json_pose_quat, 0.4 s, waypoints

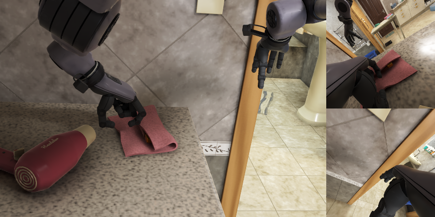R 620 57 106, 0 0 -100, 100 0 0, 96, tips 15 -12 123, 26 105 124, 5 106 125, -16 106 122, -40 102 103. L 380 386 23, 3 -7 -100, -44 90 -7, 17, tips 16 -24 108, 23 -69 109, 5 -44 74, -11 -40 66, -27 -38 60. Camera -462 206 506, 89 9 -44, 14 -99 8
{"right": {"position": [0.620, 0.057, 0.106], "rotation": [0.000, 0.707, 0.707, 0.000], "gripper": 0.096, "thumb": [0.015, -0.012, 0.123], "index": [0.026, 0.105, 0.124], "middle": [0.005, 0.106, 0.125], "ring": [-0.016, 0.106, 0.122], "little": [-0.040, 0.102, 0.103]}, "left": {"position": [0.380, 0.386, 0.023], "rotation": [0.007, -0.225, 0.974, -0.037], "gripper": 0.017, "thumb": [0.016, -0.024, 0.108], "index": [0.023, -0.069, 0.109], "middle": [0.005, -0.044, 0.074], "ring": [-0.011, -0.040, 0.066], "little": [-0.027, -0.038, 0.060]}}

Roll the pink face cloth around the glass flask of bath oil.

{"left": {"position": [0.384, 0.378, 0.008], "rotation": [0.019, -0.224, 0.970, -0.092], "index": [0.023, -0.068, 0.110], "middle": [0.005, -0.043, 0.075], "ring": [-0.012, -0.040, 0.066], "little": [-0.027, -0.038, 0.059]}}
